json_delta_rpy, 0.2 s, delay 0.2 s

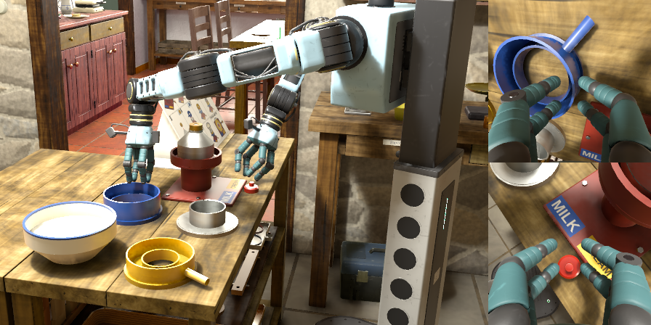R 343 121 61, 13 53 -84, 97 -24 1, 28, tips 18 -23 131, 19 22 131, -19 22 131, -19 -22 131. L 528 353 72, -12 23 -97, 43 -86 -26, 21, tips 19 18 131, 19 -19 131, -19 -19 131, -19 19 131. Base. Camera -511 1436 631, 52 -79 -33, -83 -56 2

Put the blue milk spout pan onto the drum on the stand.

{"right": {"position": {"x": -0.3, "y": 0.6, "z": -0.4}}, "left": {"position": {"x": 0.3, "y": 0.1, "z": -3.2}, "rotation": {"roll": -0.1, "pitch": 0.2, "yaw": 0.1}, "grip": 0.06, "thumb": {"thumb_x": 0.0, "thumb_y": -2.8, "thumb_z": 0.0}, "index": {"index_x": 0.0, "index_y": 2.6, "index_z": 0.0}, "middle": {"middle_x": 0.0, "middle_y": 3.2, "middle_z": 0.0}, "ring": {"ring_x": 0.0, "ring_y": -2.6, "ring_z": 0.0}}}
